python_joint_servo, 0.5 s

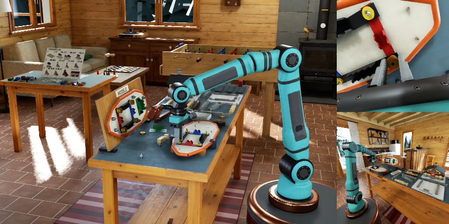R joints -9 7 103 0 71 44, 702 97 62, 0 0 -100, 57 82 0, 25. Base. Camera 965 1904 735, -11 -95 -28, -99 12 0
arm.servo_j([-0.151, 0.115, 1.789, -0.001, 1.236, 0.763])
arm.gripper.move(0.025)
base.move(0.000, 0.000, 0.000)

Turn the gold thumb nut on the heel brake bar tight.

arm.servo_j([-0.150, 0.115, 1.790, 0.002, 1.236, 2.039])
arm.gripper.move(0.000)
